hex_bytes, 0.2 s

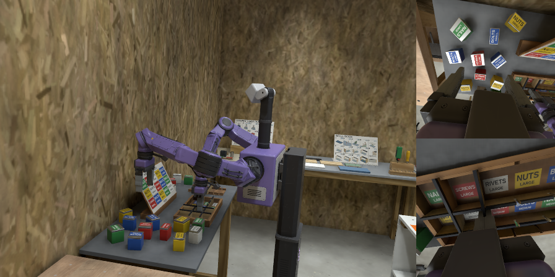R -9 646 1730, 0 100 0, 22 0 98, 4. L -253 462 1480, 0 100 0, 28 0 96, 94. Base. Camera 682, 1 16 99, 100 -5 0

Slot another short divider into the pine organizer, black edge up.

8027FF827800800800FF6800800800800800800000800800800
